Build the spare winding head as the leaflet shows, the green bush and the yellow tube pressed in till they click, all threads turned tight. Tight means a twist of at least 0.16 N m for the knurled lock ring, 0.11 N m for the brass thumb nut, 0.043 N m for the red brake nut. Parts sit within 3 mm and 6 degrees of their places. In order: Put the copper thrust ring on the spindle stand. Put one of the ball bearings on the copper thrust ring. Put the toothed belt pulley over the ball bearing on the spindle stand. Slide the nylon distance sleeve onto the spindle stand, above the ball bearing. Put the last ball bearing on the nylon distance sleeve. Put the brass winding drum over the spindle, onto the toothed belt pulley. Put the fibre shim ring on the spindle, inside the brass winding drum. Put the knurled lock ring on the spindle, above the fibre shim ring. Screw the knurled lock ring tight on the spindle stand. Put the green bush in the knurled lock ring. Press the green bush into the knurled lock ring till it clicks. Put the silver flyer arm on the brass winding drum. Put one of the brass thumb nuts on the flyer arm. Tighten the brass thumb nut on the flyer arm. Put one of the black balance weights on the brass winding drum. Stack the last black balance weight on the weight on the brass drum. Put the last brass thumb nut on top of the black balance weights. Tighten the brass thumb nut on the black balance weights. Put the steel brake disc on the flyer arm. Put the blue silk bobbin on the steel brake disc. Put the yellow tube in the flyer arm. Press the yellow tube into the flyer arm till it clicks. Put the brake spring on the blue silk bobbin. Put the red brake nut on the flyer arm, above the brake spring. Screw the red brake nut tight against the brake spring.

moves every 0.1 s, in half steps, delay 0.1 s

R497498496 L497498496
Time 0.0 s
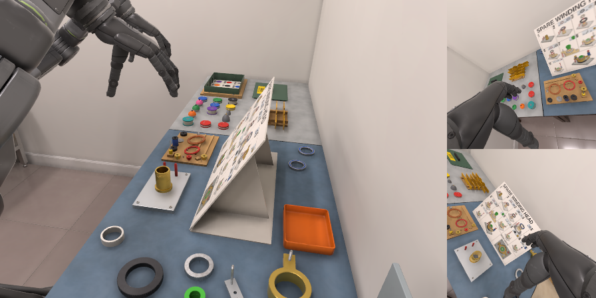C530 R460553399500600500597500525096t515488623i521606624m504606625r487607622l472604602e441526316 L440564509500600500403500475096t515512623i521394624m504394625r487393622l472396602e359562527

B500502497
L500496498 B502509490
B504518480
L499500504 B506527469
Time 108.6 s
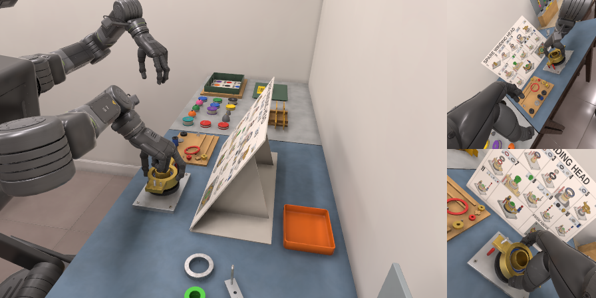C530 R461619422499600500600501493071t515506625i524591626m506591625r490543556l478541551e432559345 L443579503500600500418500557063t515492624i524415625m506415625r490459566l478460559e374570563

R498502498
R498498498
hold
R498496498
hold
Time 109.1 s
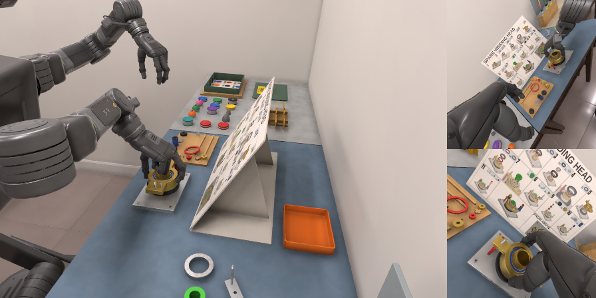C530 R461620422499600500600501493071t515506625i524591626m506591625r490543556l478541551e432560345 L443579503500600500418500557063t515492624i524415625m506415625r490459566l478460559e374570563

R498494498
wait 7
Rt505556483i497470497m500471494
R498498498t502528497i498485500m501485499
Rt500499500i501500500m500499500
Ri500501500m500501500
Rt500499500i500502500m500502500
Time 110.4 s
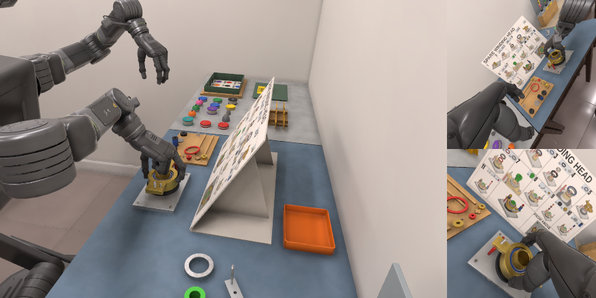C530 R461620422499600500600501493073t515504625i524592626m506592625r490543556l478541551e432560345 L442578503500600500418500557063t515492624i524415625m506415625r490459566l478460559e374570563

Rt500499500i500502500m500502500
Rt500498499i500503500m500503500
Rt501494499i500507500m500508500r500498503l501498502
Rt501490499i500508500m500511500r500498506l501498505
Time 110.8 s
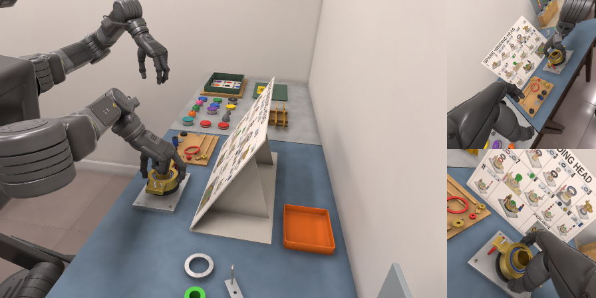C530 R461620422499600500600501493080t514501624i524596625m506596625r490542556l478541551e432560345 L442579503500600500418500557063t515492624i524415625m506415625r490459566l478460559e374570563

Rt500493500i500507499m500507500r500499505l500499504
Rt500498501m500501500r500500503l500501504
Rt500502501i500499500m500498500r500500502l500500504
Ri500497501m500496500r500500502l501499504
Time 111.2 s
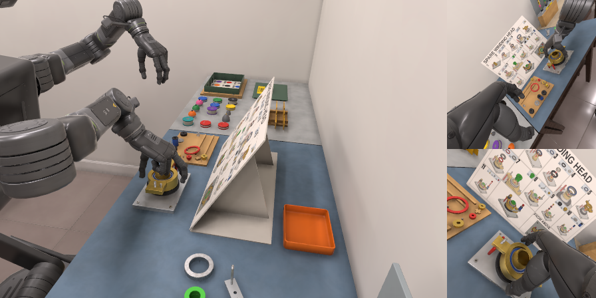C530 R461620422499600500600501493096t515493624i524605625m506603626r490541562l478540556e432560345 L442579503500600500418500557063t515492624i524415625m506415625r490459566l478460559e374570563

Ri500496501m500496500r500500502
Rt500501500i500496500m500496500r500500502
Ri500496500r500500502
Rr500500502 Li499499500
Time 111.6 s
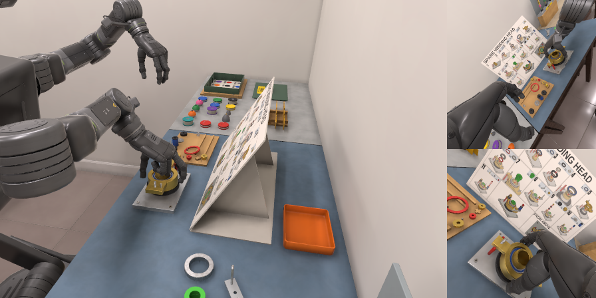C530 R461620422499600500600501493088t515496624i524599626m506599625r490540564l479539560e432560345 L442579503500600500418500557063t515492624i524415625m506415625r490459566l478460559e374570563

Lt500502500i498496501m500506498
Lt500509501i496489501m499522488
Lt500515499i494485499m499538467
Lt500516498i493486497m500532460
Lt500511498m501516468
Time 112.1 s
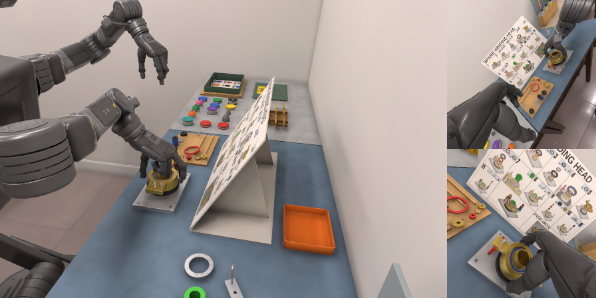C530 R461620422499600500600501493087t515496624i524598626m506598626r490540566l479539560e432560345 L442579503500600500418500557065t515501625i520403626m505441610r490459566l478460559e374570563

Li498496499
Lm501502493
Lm500500495
hold
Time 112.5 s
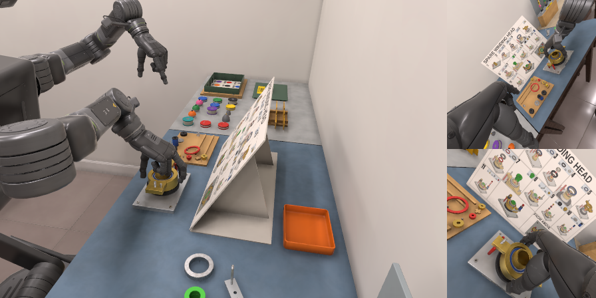C530 R461620422499600500600501493087t515496624i524598626m506598626r490540566l479539560e432560345 L442579503500600500418500557072t515512623i515394624m506457578r490459566l478460559e374570563

R498494498 L499496496t500497501i500503501
R498482498 L504496491502506500500t500491502i500508502
R499468494500498500500 L513498483502512498500t500489501i500511501
R496456478500494500500 L526516475501518496500t500489500i500514500
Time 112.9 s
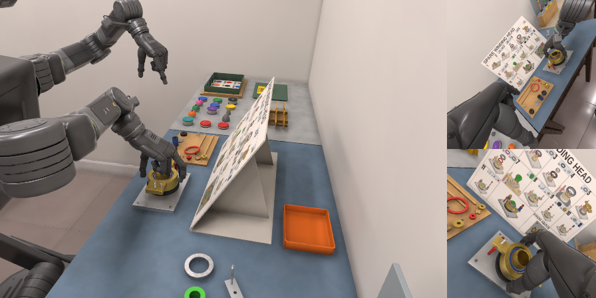C530 R461619422499600500600501493087t515496624i524598626m506598626r490540566l479539560e432559345 L443578503500600500419500558066t515509624i515398625m506456574r490459566l478460559e375569563

R492452457500488500500 L537538467503524495500t500490500i500511500
R487454429500480498500 L547558455505532495500t500497500i500503500
R484462405500472500500e436490388 L554568449505538493500t500491500i500508500m500500498r500500498l501500499
R483468395500470500500 L555572447502540491500t500499500i500501500m501500500r500501500l501501501
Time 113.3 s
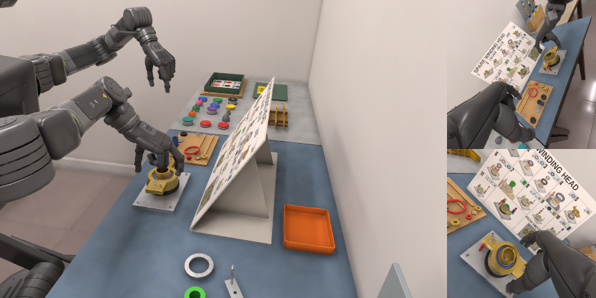C530 R460610414500600500600500501087t515496624i524598626m506598626r490540566l479539560e427556335 L450586497503600502430501571047t515496625i515412625m506456574r490459566l478460559e382571561

R482470393500470500500 L556572449502540491500t500495500i500505500m500500499r500500499l501500500
R481470396500470500500 L556574451502538491500t500501500i500498500m500500501r500500501l500500501
R483468395500470500500 L556572451502538489500
R483468395500470500500 L554570451500538490500t500501500
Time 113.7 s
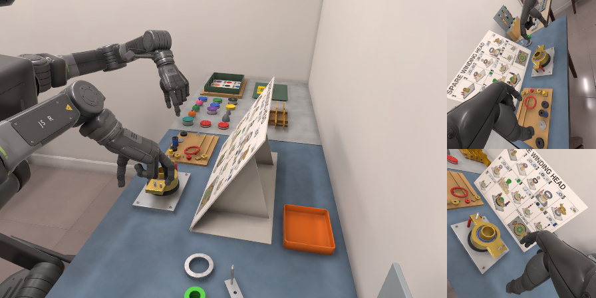C530 R456604393500600500597500523087t515496624i524598626m506598626r490540566l479539560e409557311 L463601486509600502453502588041t515492625i515416625m506456573r490460565l479461559e394577555

R483468395500470500500 L552568454501536492500
R483468397500470500500 L544560461501530492500
R484470403500472500500 L533552469501524494500
R485476417500476500500 L519540482499516496500e519514484
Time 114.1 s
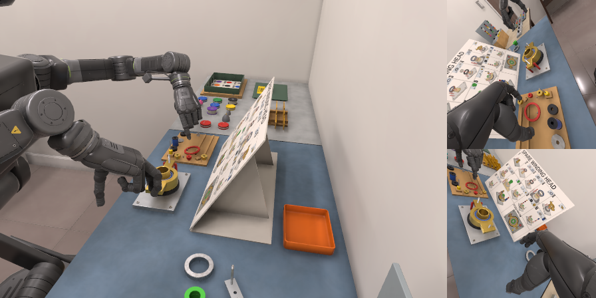C530 R453598372500600500590500543087t515496624i524598626m506598626r490540566l479539560e387563296 L474615476515599500476504597043t515493625i515414625m506456574r490460566l479461560e405585547

R488480435498480500500 L509528492
R491484453498486500500 L502512500500502498500
R495488471498490500500
R495494487
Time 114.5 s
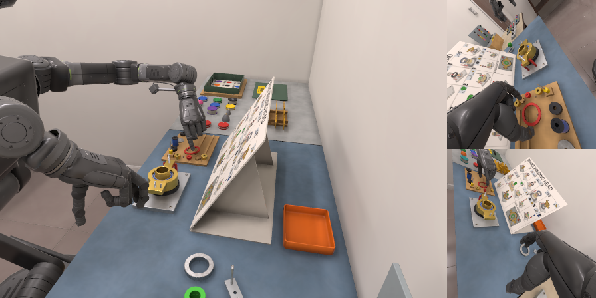C530 R450594357500600500583500555087t515496624i524598626m506598626r490540566l479539560e375567292 L477622474516599498484504599043t515493625i515414625m506456574r490460566l479461560e407587545

hold
R498498500
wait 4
R498498502
L498496502
hold
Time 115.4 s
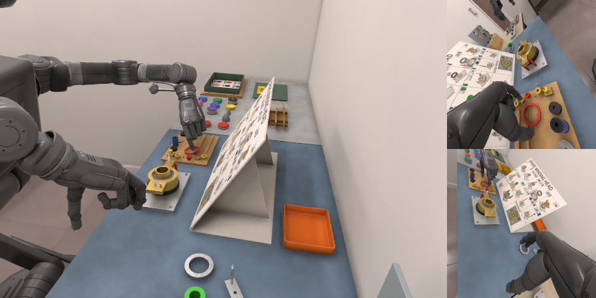C530 R450594355500600500582500557087t515496624i524598626m506598626r490540566l479539560e374567292 L477622474516599498484504599043t515493625i515414625m506456574r490460566l479461560e407587545

hold
L498498500
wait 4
L498508500t500498500i500502500
L498518498i500504500
L498524500t500493500i500508500m500500497r500500497l500500498
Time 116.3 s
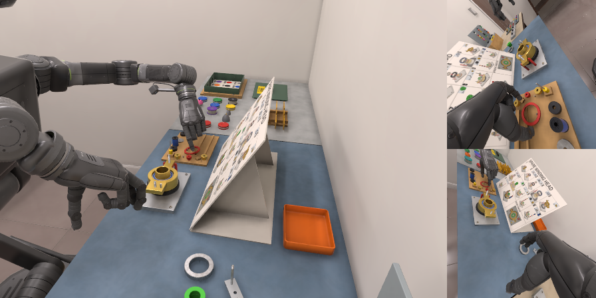C530 R450594355500600500582500557087t515496624i524598626m506598626r490540566l479539560e374567292 L476623474516599498484504599041t515492625i515415625m506456574r490460566l479461560e407587545

L498524500t500501500i500501500m500500501r499500500l501500500
L498520500t500501500i500497500m500500501r500500501
L498512500t500502500l500500501
L498504500
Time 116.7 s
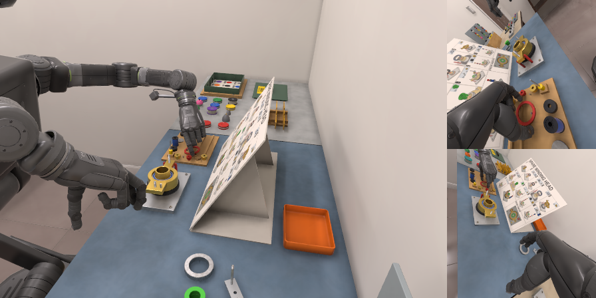C530 R450594356500600500582500557087t515496624i524598626m506598626r490540566l479539560e374567292 L476628474516599498484504599039t515491625i515417625m506456574r490460566l479461559e407590545

hold
Lt500498500i500503500
Lt500496500i499505500
hold
Lt500496500i500505500
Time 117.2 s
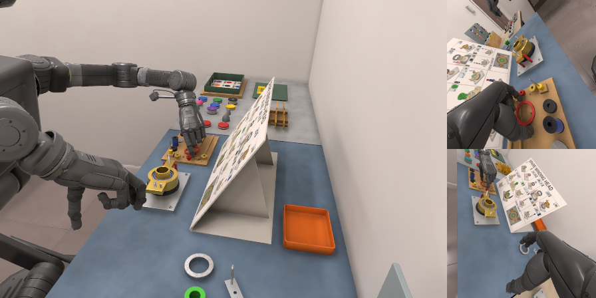C530 R450594355500600500582500557087t515496624i524598626m506598626r490540566l479539560e374567292 L476628474516599499484504599038t515491625i515419625m506456574r490460566l479461560e407590545

Li500505500
Lt500496500i500505500
Li500505500
Lt501497500i501503500
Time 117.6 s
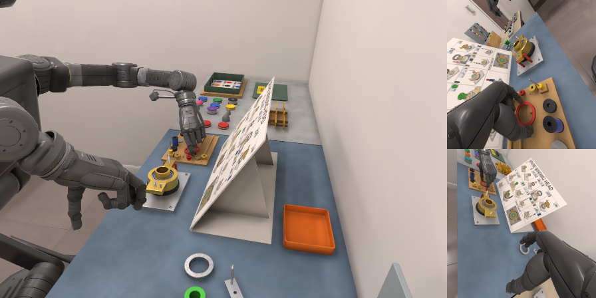C530 R450594356500600500582500557087t515496624i524598626m506598626r490540566l479539560e374567292 L476628474516599499484504599034t514489625i515424625m506456574r490460566l479461560e407590545

Lt501493499i501506499m500500498r500500498l500500498
Lt501491499i501508498m500500497r500500497l501500497
Lt501489499i501509498m500500497r500500497
Lm500500497r500500497l501499497
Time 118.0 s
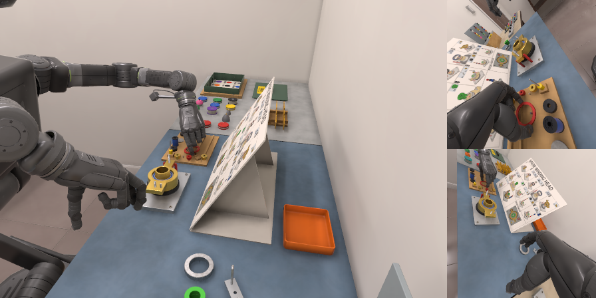C530 R450594355500600500582500557087t515496624i524598626m506598626r490540566l479539560e374567292 L476628474516599499484504599032t515489624i515426625m506456572r490460564l479461557e407590545

Lm500500497r500500497
Lm500500497r500500497l500500498
Lm500500497r500500497l500500498
hold
L498498500i500508499m500500497r500499497l500499498
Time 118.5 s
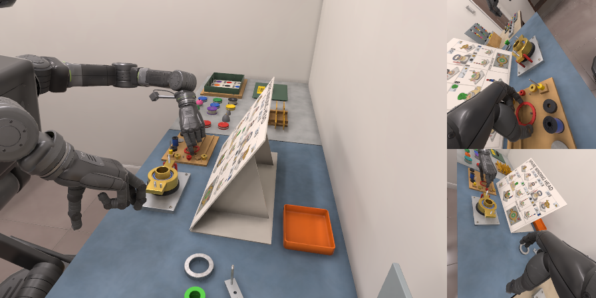C530 R450594356500600500582500557087t515496624i524598626m506598626r490540566l479539560e374567292 L476628474516599499484504599032t515488624i515426625m506456567r490460560l479460554e407590545

L498492500
L498484500m500500497l500499498
L498476500m500499498r499499499
L497470496t500493499i501507499l500499499
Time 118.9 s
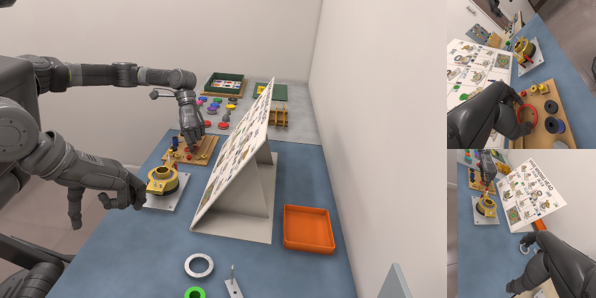C530 R450594355500600500582500557087t515496624i524598626m506598626r490540566l479539560e374567292 L476626474516599499484504599022t515481624i515432624m506456564r491459557l478459552e407589545

L496464491500498500500t500495500i501506500r499499499
L494460479500496502500t499501501i499497502m500501511r500501509l501502508
L491464475t499499501i499499502
Lt500497501i500502501
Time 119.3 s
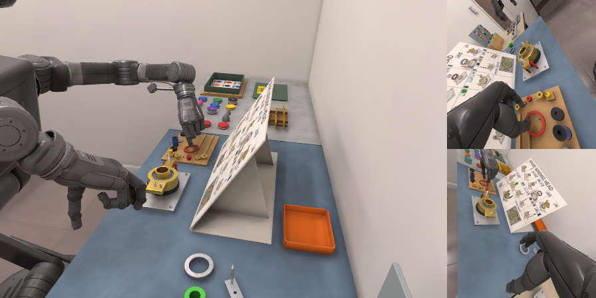C530 R450594356500600500582500557087t515496624i524598626m506598626r490540566l479539560e374567292 L476619471516599499482504598017t515477624i515434625m506457569r490460562l479460556e408587544

Lt500495500i500506500
R498498502 Lt500494500i500507500
Lt500495500i501506500
Lt500495500i501507500
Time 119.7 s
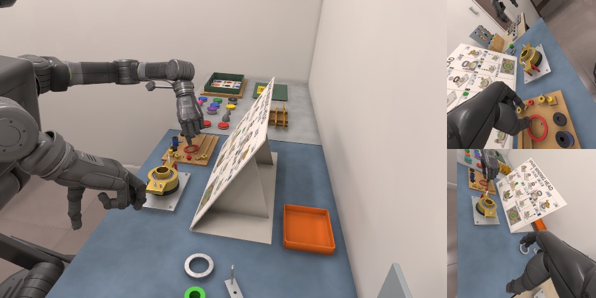C530 R450594356500600500582500557087t515496624i524598626m506598626r490540566l479539560e374567292 L475618469515599499482504598008t515471624i515440626m506456574r490459566l479461559e409586544

Lt500496500i501507500
Lt500495500i501507499
Lt500495500
Lt500495500
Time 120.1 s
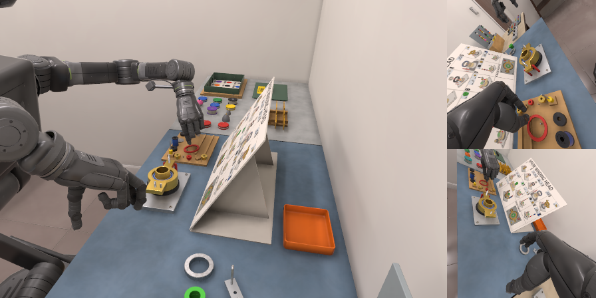C530 R450594356500600500582500557087t515496624i524598626m506598626r490540566l479539560e374567292 L475618469515599499482504598000t515466625i517449626m506456574r490459566l479461559e409586544

Lt500495500
Lt500495500
Lt500494500
Lt500495498i500504499
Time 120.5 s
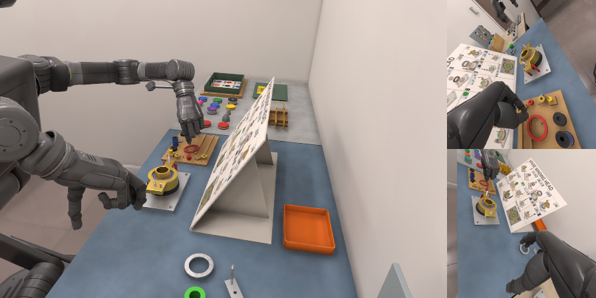C530 R450594356500600500582500557087t515496624i524598626m506598626r490540566l479539560e374567292 L475618470515599499482504598000t515461625i517449625m506456574r490459566l479461559e409586544

Lt500495498i500506499m500500498r500500498l500500498
Li501506498m500500497r500500497
L498496500r500500498
L498484502500502500500t500502500i499496501
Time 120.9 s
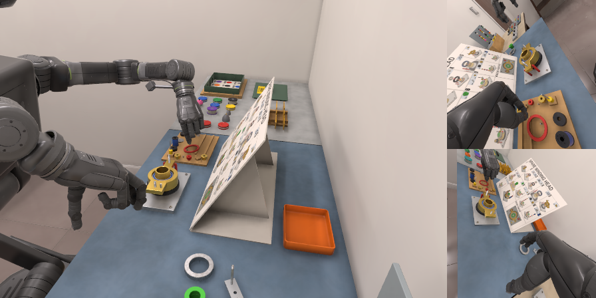C530 R450594356500600500582500557087t515496624i524598626m506598626r490540566l479539560e374567292 L475618470515599499482504598000t515460625i517449625m506456572r490459563l479461557e409586544

L499472504500504500500t500519501i498479502m500500502r500500502l500500501
L498468511500510500500t500530500i498467500m500500503l500500502
L499472516502518500500t500527500i499471499r500500502
L500490522502526500500t500516499
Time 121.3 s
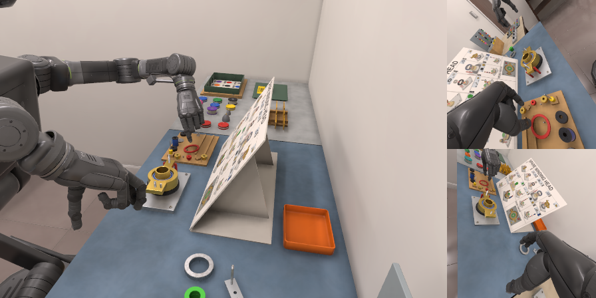C530 R450594356500600500582500557087t515496624i524598626m506598626r490540566l479539560e374567292 L475614471515599499487504599027t515483625i515424627m506456574r490460565l478461559e410585543

L501508526502530500500r500500501
L498532525502526502500
L499540518502520500500
L498540511502512500500
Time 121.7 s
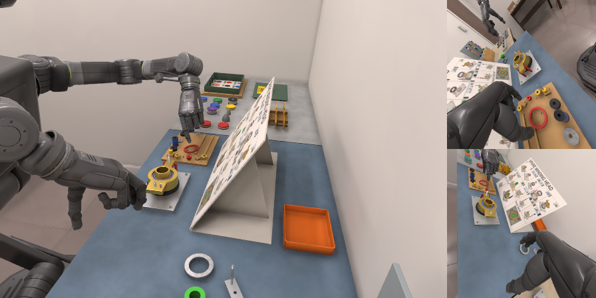C530 R450594356500600500582500557087t515496624i524598626m506598626r490540566l479539560e374567292 L476617475515599497506502600043t515493625i515414626m506456574r490460566l478461559e411586542

L499528506
L498514502500502500500
hold
hold
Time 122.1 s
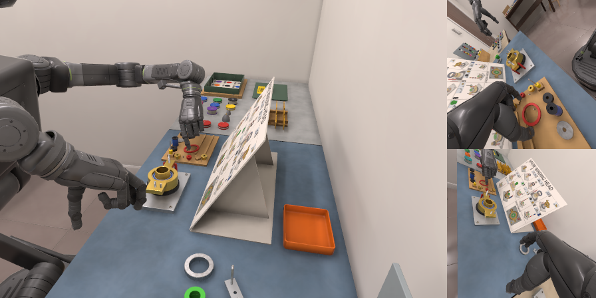C530 R450594356500600500582500557087t515496624i524598626m506598626r490540566l479539560e374567292 L476622476515599497510502599043t515493625i515414626m506456574r490460566l478461559e411589542

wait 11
L498510502
L498520502498500500500
L498528502
L498528500
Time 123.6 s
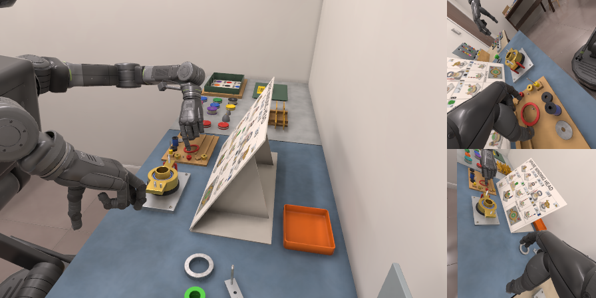C530 R450594356500600500582500557087t515496624i524598626m506598626r490540566l479539560e374567292 L476624477515599497510502599043t515493625i515414626m506456574r490460566l478461559e410590542

L498522500
L498514500
hold
R498498500
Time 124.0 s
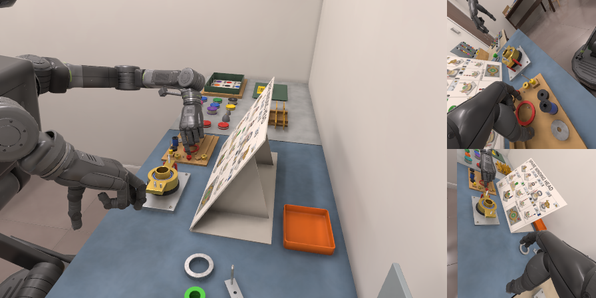C530 R450594356500600500582500557087t515496624i524598626m506598626r490540566l479539560e374567292 L476628476515599496510502599043t515493625i515414626m506456574r490460566l478461559e410592542

L498506502498500500500
Lt500498500i500502500
Lt500495500i500504500
hold
